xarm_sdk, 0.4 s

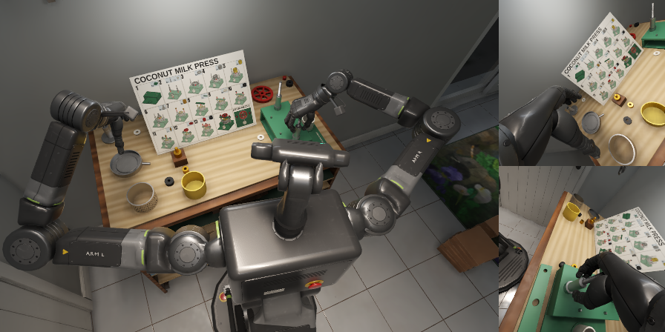R 444 -183 148, 0 -1 -100, 11 99 0, 24, tips 15 27 125, 24 66 125, 6 66 125, -10 40 66, -22 39 59. L 371 368 321, 0 0 -100, -98 18 0, 96, tips 15 12 123, 21 -106 124, 4 -106 125, -13 -107 122, -28 -104 102. Base. Camera -229 138 977, 54 -12 -83, -19 -98 1
right.set_servo_cartesian([443.5, -183.2, 147.5, -179.7, 0.1, 173.9])
right.set_gripper_position(211)
right.move_thumb(14.6, 27.1, 124.7)
right.move_index(23.8, 65.7, 125.3)
right.move_middle(6.1, 66.1, 125.3)
right.move_ring(-10.0, 40.2, 65.8)
right.move_little(-21.6, 39.4, 59.2)
left.set_servo_cartesian([370.9, 368.0, 320.6, 179.9, 0.2, -100.2])
left.set_gripper_position(850)
left.move_thumb(15.0, 12.0, 123.1)
left.move_index(21.1, -105.7, 124.2)
left.move_middle(4.0, -106.2, 125.3)
left.move_ring(-12.5, -106.9, 121.5)
left.move_little(-28.1, -104.4, 102.2)
base.move(0.0, 0.0, 0.0)

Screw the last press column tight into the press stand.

right.set_servo_cartesian([445.5, -182.0, 147.8, -179.8, 0.0, 222.8])
right.set_gripper_position(210)
right.move_thumb(14.8, 26.9, 124.7)
right.move_index(23.8, 65.6, 125.3)
right.move_middle(6.2, 66.0, 125.3)
right.move_ring(-10.0, 40.1, 65.8)
right.move_little(-21.4, 39.5, 59.3)
left.set_servo_cartesian([371.6, 368.2, 320.3, 179.8, 0.2, -100.2])
base.move(0.0, -0.1, 0.0)
